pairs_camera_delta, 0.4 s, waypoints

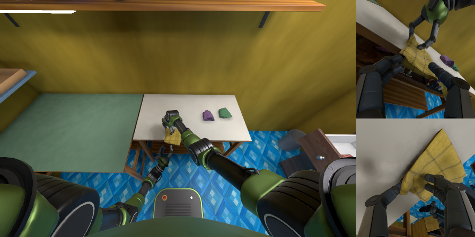R -75 105 1005, 7 70 71, 74 44 -51, 37, tips 0 -28 145, 12 26 146, -12 26 147. L -86 228 929, 17 -75 63, 84 -23 -50, 54, tips 0 36 146, 12 -35 146, -12 -35 146. Base. Head 0 54. Camera 907, 0 -58 -81

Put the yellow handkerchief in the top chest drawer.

R: position x=-8 y=-7 z=+0 rotation rx=+5.2 ry=-4.7 rz=+3.4 grip=+4 thumb thumb_x=+0 thumb_y=-2 thumb_z=+0 index index_x=+0 index_y=+3 index_z=+0 middle middle_x=+0 middle_y=+2 middle_z=+0 | L: position x=-5 y=+3 z=+1 rotation rx=+3.7 ry=-11.9 rz=+14.5 grip=+1 thumb thumb_x=+0 thumb_y=+1 thumb_z=+0 index index_x=+0 index_y=-1 index_z=+0 middle middle_x=+0 middle_y=+0 middle_z=+0 | base forward=+0 left=+0 turn_left=+0.0
